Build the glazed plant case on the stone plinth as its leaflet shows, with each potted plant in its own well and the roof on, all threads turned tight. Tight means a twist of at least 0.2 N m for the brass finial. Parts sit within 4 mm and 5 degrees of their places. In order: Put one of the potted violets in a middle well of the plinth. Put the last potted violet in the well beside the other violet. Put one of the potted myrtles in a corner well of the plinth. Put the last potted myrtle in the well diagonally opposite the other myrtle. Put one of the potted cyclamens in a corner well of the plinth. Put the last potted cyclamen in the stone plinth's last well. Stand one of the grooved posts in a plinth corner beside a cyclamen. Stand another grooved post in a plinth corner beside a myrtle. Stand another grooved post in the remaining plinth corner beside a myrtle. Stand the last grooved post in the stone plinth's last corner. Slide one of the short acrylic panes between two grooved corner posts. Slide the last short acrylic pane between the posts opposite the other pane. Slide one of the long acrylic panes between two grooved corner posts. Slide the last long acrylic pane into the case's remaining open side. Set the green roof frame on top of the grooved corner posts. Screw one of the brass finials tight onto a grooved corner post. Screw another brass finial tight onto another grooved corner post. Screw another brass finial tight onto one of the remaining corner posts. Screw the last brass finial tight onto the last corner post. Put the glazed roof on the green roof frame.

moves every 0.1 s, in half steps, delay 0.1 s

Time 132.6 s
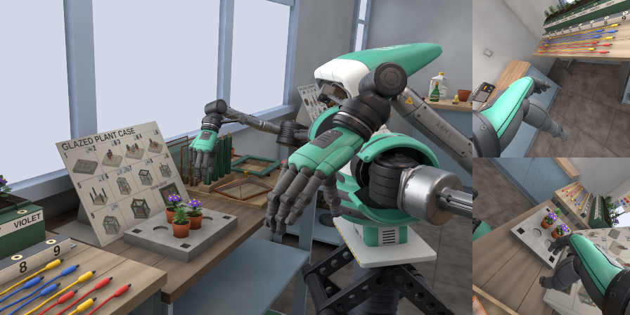C515 R475599581500600499471499404058t515510625i524584626m506583625r490540566l478539560e549576645 L526555401500600500589500546096t515512623i521394624m504394625r487393622l472396602e614557403

B492506550
B493505545
B495503529
hold
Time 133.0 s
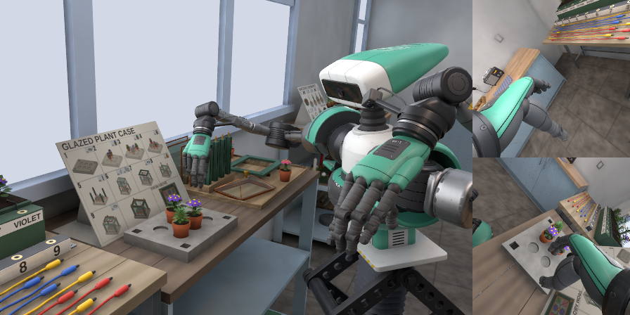C515 R473598563500600500484500401058t515510625i524584625m506584625r490540566l478539560e538576637 L546555390500600500582500557096t515512623i521394624m504394625r487393622l472396602e632557404

hold
hold
hold
hold
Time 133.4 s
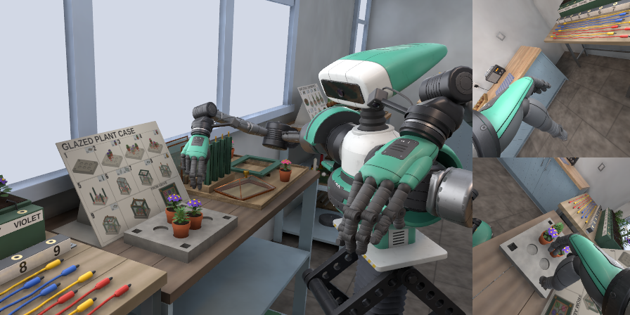C515 R472599562501600499485499401058t515510625i524584625m506584625r490540566l478539560e536576635 L547555390500600500582500558096t515512623i521394624m504394625r487393622l472396602e636557405

hold
hold
hold
hold
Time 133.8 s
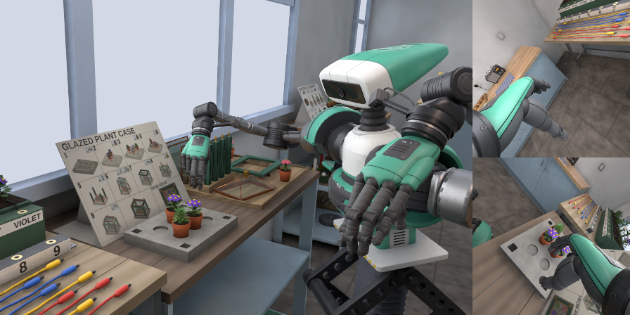C515 R473599562500600499485500401058t515510625i524584625m506584625r490540566l478539560e536576635 L547555390500600500582500558096t515512623i521394624m504394625r487393622l472396602e636557405

R500498500500502500500
hold
hold
hold
B498497501
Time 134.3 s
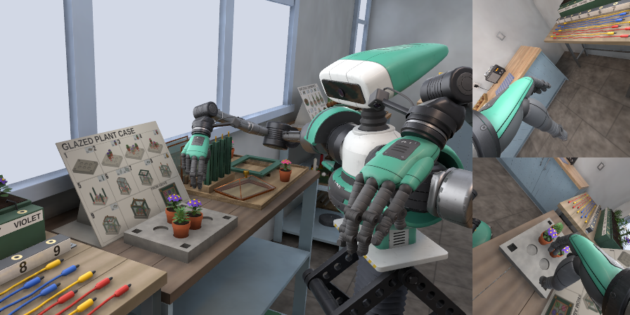C515 R472598562500600499484500401058t515510625i524584625m506584625r490540566l478539560e536576635 L547555390500600500582500558096t515512623i521394624m504394625r487393622l472396602e635557405

B492490502
R502500501 B484481503
B479475503
B479475503
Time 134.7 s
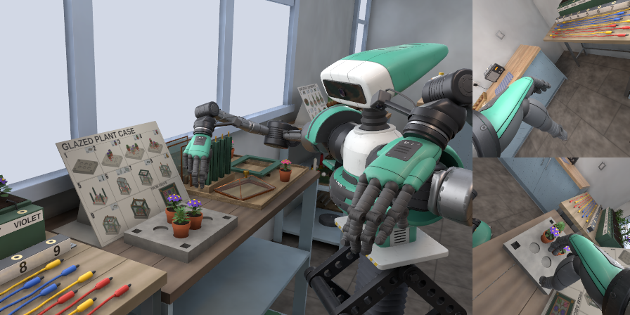C515 R475599566501600500484500401058t515510625i524584625m506584625r490540566l478539560e537576639 L550556394500600501581499558096t515512623i521394624m504394625r487393622l472396602e638557409

B485482502
B493492501
hold
hold
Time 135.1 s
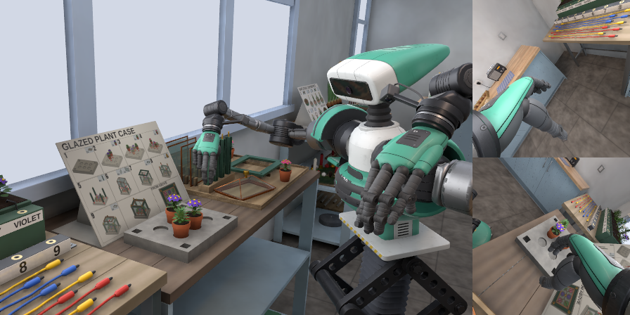C515 R479599574500600499485499401058t515510625i524584625m506584625r490540566l478539560e542576647 L556555403500600500581501559096t515512623i521394624m504394625r487393622l472396602e644557418

hold
hold
hold
hold
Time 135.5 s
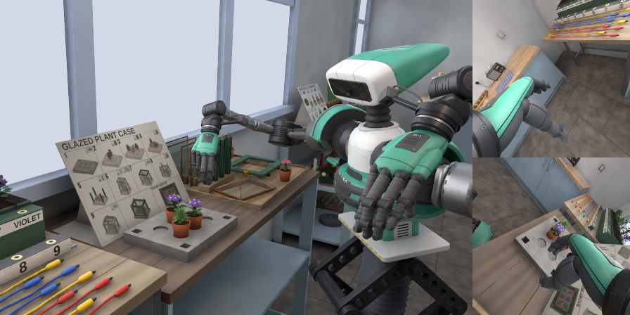C515 R479599573500600499485499401058t515510625i524584625m506584625r490540566l478539560e541576647 L556555402500600500581500559096t515512623i521394624m504394625r487393622l472396602e644557418

hold
hold
hold
hold
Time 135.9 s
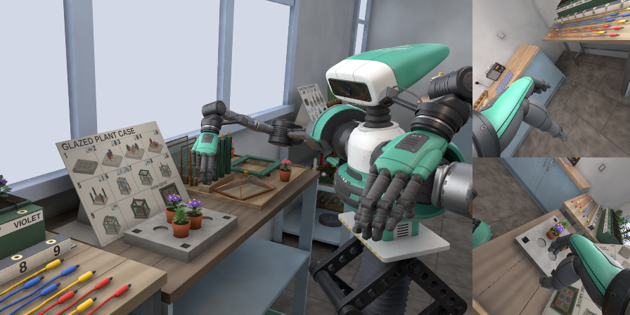C515 R479599573501600500485500401058t515510625i524584625m506584625r490540566l478539560e541576647 L555555402500600500581500559096t515512623i521394624m504394625r487393622l472396602e644557418

hold
hold
hold
R500494500 L502494501e507488505
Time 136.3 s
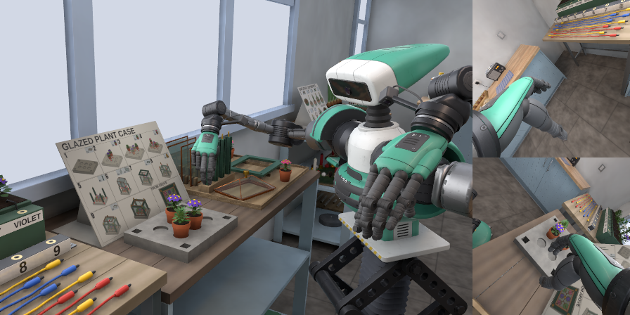C515 R479599573500600499485500401058t515510625i524584625m506584625r490540566l478539560e541576647 L555555402500600500581500559096t515512623i521394624m504394625r487393622l472396602e644557418

R502478501e499498493 L504480502e519460512
R502458501499500502500e499492487 L504462502499500502500e525432517
R502444501e499484482 L504446502e524420514
R502442501e497478481 L503442499e517418511
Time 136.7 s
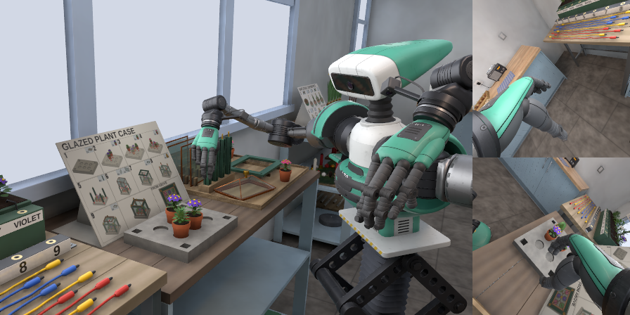C515 R479593573500600499485499401058t515510625i524584625m506584625r490540566l478539560e541576646 L556550402499600500581501559096t515512623i521394624m504394625r487393622l472396602e646550419

R500450500e497476481 L501450498e512428507
R498458499e499474482 L498458499e512434507
R498466499e502474484 L496464500500500500500e512436507
R500478500501500498500e504480486 L496476500e514438508
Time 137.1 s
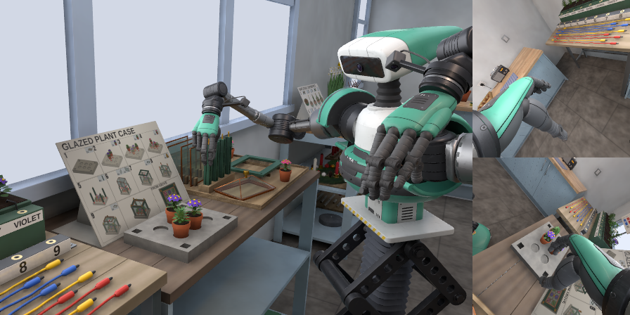C515 R479583573500600499485499401058t515510625i524584625m506584625r490540566l478539560e541571642 L556540402499600500581501559096t515512623i521394624m504394625r487393622l472396602e649535421

R500492500e501494487 Le510462508
hold
hold
L498498499500500500500
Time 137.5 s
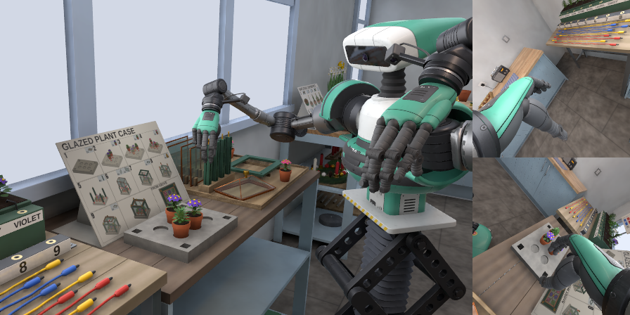C515 R479581573501600499485499401058t515510625i524584625m506584625r490540566l478539560e541569640 L556538402500600500581500559096t515512623i521394624m504394625r487393622l472396602e651527423

hold
hold
R501494507499502502500
R501490513497508501500
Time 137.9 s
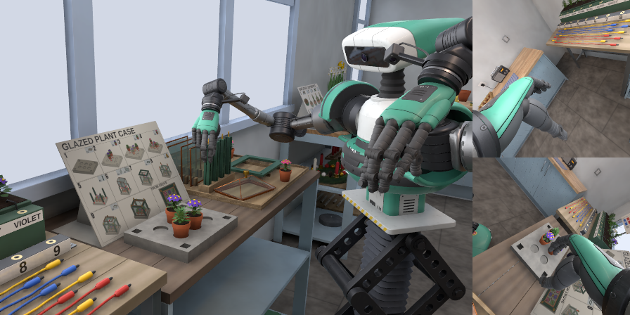C515 R479581573501600499485499401058t515510625i524584625m506584625r490540566l478539560e541569640 L555538402500600500581500559096t515512623i521394624m504394625r487393622l472396602e651527422

R500490530495516502500
R500490546493524501500
R501490561492532503500 L502498501
R502490568490536504500
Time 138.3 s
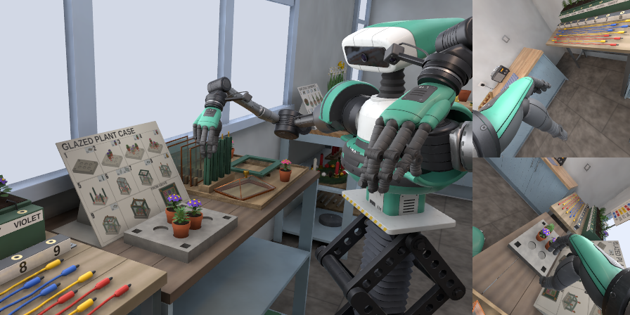C515 R479579580499600496472495404058t515510625i524584625m506584625r490540566l478539560e546567645 L555538402500600500581500559096t515512623i521394624m504394625r487393622l472396602e651527422

R502490568490536504500
R501488561490534504500e565476536
R500488556491534505500e552520515
R501492561490536504500
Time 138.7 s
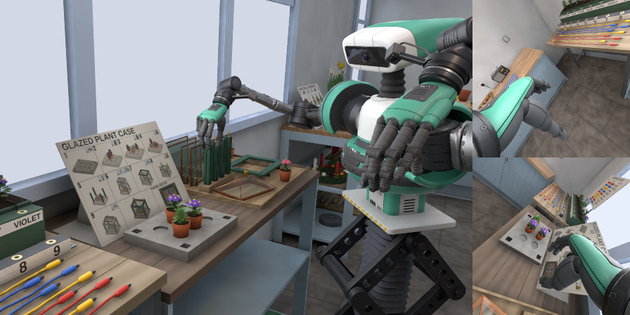C515 R479577593494599489450487415058t515510625i524584625m506584625r490540566l478539560e561559655 L556538402500600500581500559096t515512623i521394624m504394625r487393622l472396602e651527422

R501492570490538504500
R502490574490540502500
R502490572490540502500
R501490570490540502500
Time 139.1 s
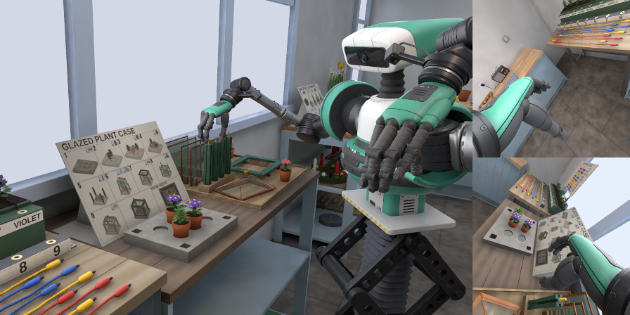C515 R479575607487598484429480432058t515510625i524584625m506584625r490540566l478539560e569572653 L555538402500600500581500559096t515512623i521394624m504394625r487393622l472396602e651527422

R501492570490538504500
R501492570490538504500
R500492572490540504500
R501492570490540502500
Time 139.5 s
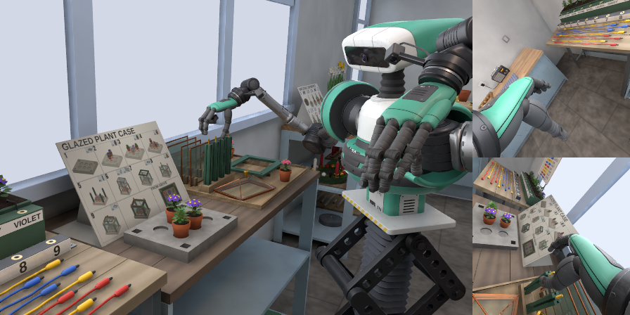C515 R479573621479596481415473455058t515510625i524584625m506584625r490540566l478539560e576580650 L555538402500600500581500559096t515512623i521394624m504394625r487393622l472396602e651527422

R499490569490538502500
R499490569490538504500
R499490569490540504500e520514493
R502492568490540504500
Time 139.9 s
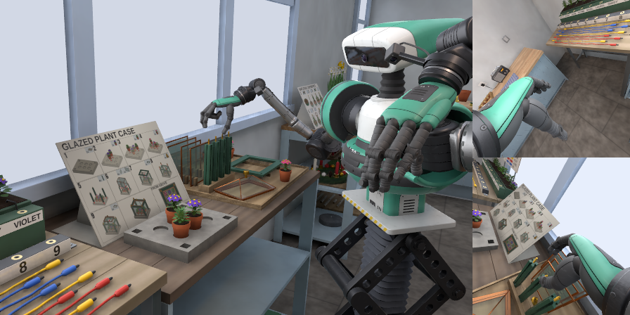C515 R479571635472594480407468482058t515510625i524584625m506584625r490540566l478539560e579585648 L555538402500600500581500559096t515512623i521394624m504394625r487393622l472396602e651527422

R502494568490540504500
R501498570490538504500
R499502569490538504500
R500506567491540505500
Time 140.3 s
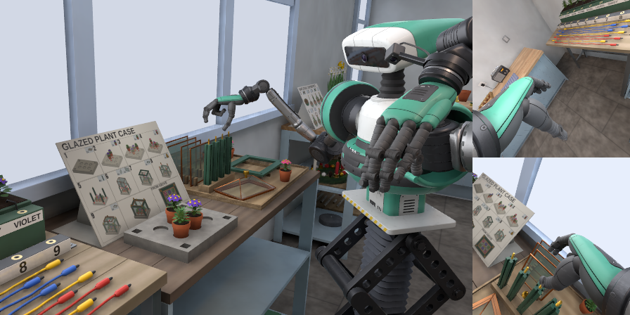C515 R479571649464591482407465510058t515510625i524584625m506584625r490540566l478539560e582588646 L556538402500600500581500559096t515512623i521394624m504394625r487393622l472396602e651527422

R502512568491540505500
R502518568490540504500
R500524567490538504500
R498526566490538504500
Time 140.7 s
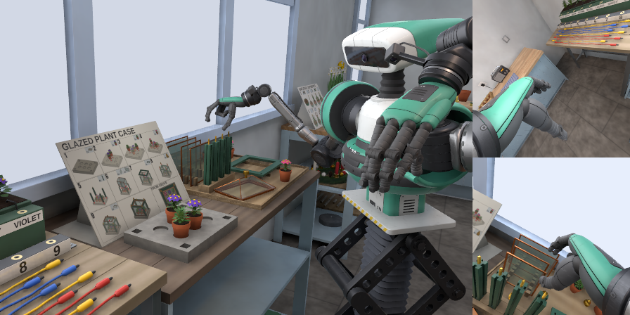C515 R479573663457589486415464538058t515510625i524584625m506584625r490540566l478539560e584591644 L556538402500600500581500559096t515512623i521394624m504394625r487393622l472396602e651527422

R500530567490540504500
R500532567490540504500
R500534567490540504500
R498536566490540504500
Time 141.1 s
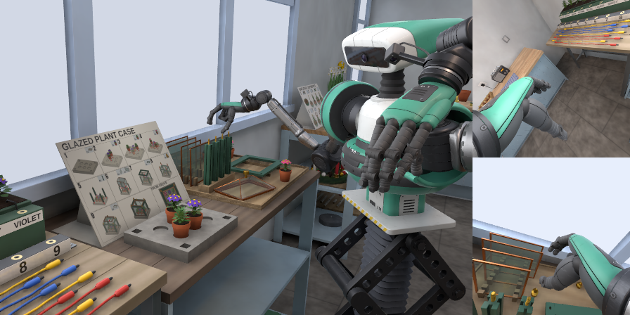C515 R479580676451587492429466562058t515510625i524584625m506584625r490540566l478539560e585594641 L555538402500600500581500559096t515512623i521394624m504394625r487393622l472396602e651527422

R500536567490540504500
R500536567490540504500e490508492
R500534567490540504500
R498534566491540505500
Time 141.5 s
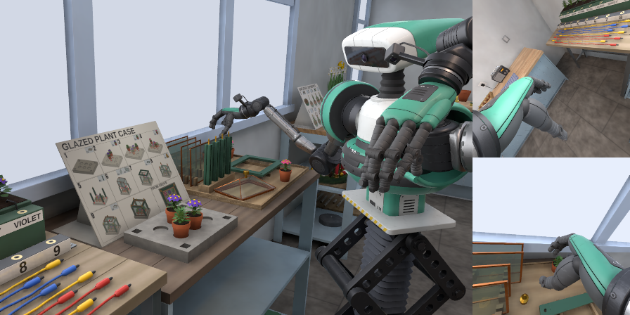C515 R479587690447585499450470581058t515510625i524584625m506584625r490540566l478539560e582597638 L555538402500600500581500559096t515512623i521394624m504394625r487393622l472396602e651527422

R498534566491538505500
R498536566490538504500
R500534567490540504500
R500534567490540504500
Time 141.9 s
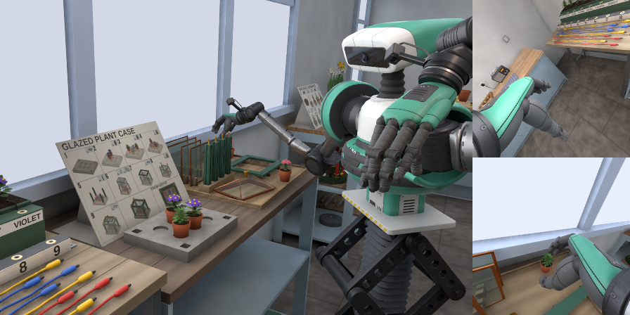C515 R479594704445583507474475593058t515510625i524584625m506584625r490540566l478539560e577597637 L555538402500600500581500559096t515512623i521394624m504394625r487393622l472396602e651527422

R499532565490538504500
R500528558492534503500
R499524545495528502500
R500522530495520502500
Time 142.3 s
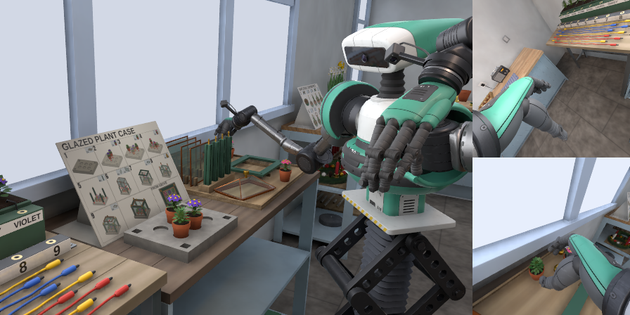C515 R479601716446583515498481598058t515510625i524584625m506584625r490540566l478539560e570596637 L555538402500600500581500559096t515512623i521394624m504394625r487393622l472396602e651527422

R500514515497512501500
R500506506
hold
hold
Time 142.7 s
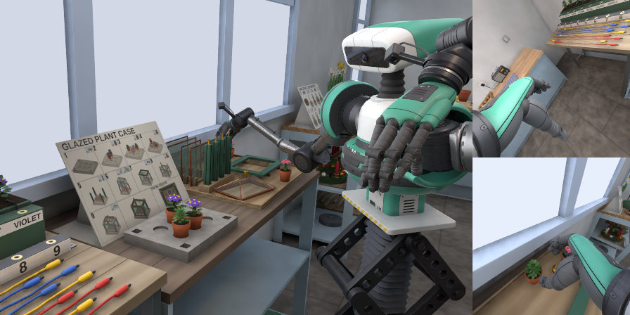C515 R479603720447583517505483598058t515510625i524584625m506584625r490540566l478539560e567595636 L555538402500600500581500559096t515512623i521394624m504394625r487393622l472396602e651527422

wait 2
R491516501
R481532503
R474546504
R472546504
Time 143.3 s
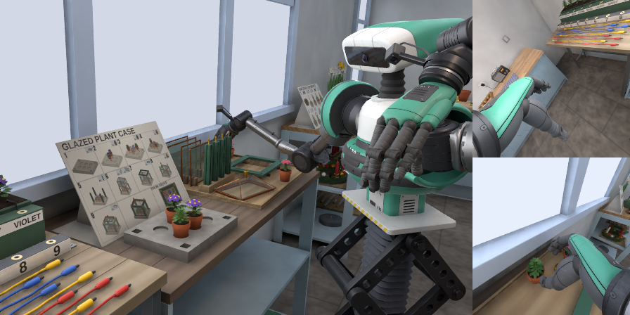C515 R476607720447583517505483598058t515510625i524584625m506584625r490540566l478539560e565595636 L556538402500600500581500559096t515512623i521394624m504394625r487393622l472396602e651527422

R475540503
R480532500
R482526501
R483528499
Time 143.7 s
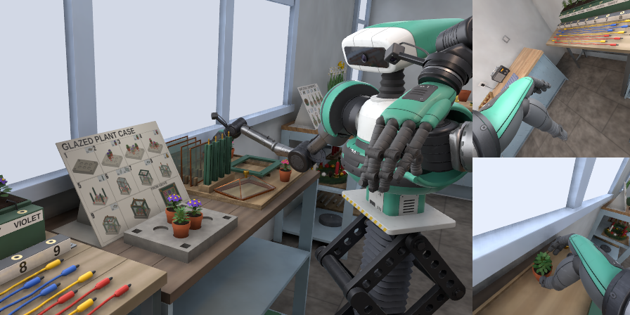C515 R472615720447583517505483598058t515510625i524584625m506584625r490540566l478539560e562594635 L555538402500600500581500559096t515512623i521394624m504394625r487393622l472396602e651527422

R482526501
R485522500
R491512501
hold
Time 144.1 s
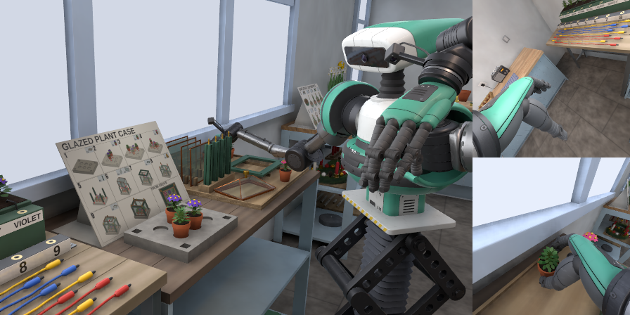C515 R468620720447583517505483598058t515510625i524584625m506584625r490540566l478539560e559593634 L555538402500600500581500559096t515512623i521394624m504394625r487393622l472396602e651527422

hold
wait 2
Rt500503500i500497500m500497500
Rt500505500i500495500m500495500
R500500500i500495500m500495500
